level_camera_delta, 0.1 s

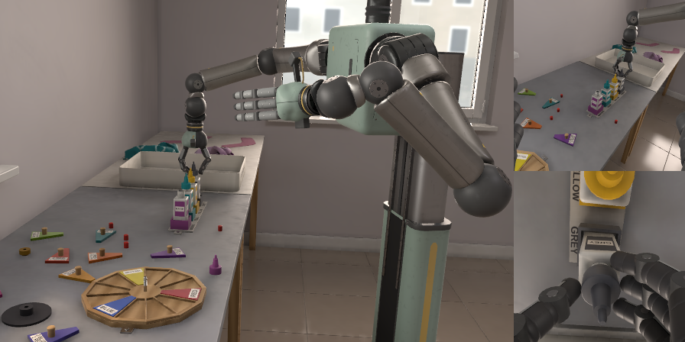R -212 449 1894, -1 100 1, -99 -1 -12, 32, tips 0 -24 146, 23 18 146, 0 25 147, -23 18 146. L 33 123 1158, -50 16 85, 86 -4 51, 126, tips 0 76 145, 23 -74 147, 0 -74 147, -23 -74 147. Base. Camera 585, 1 23 97, 100 -4 0

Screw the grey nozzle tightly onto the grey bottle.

R499499499500445499513t500494499i500511501m500506499r500511501 L500500500500500500500 B500500500
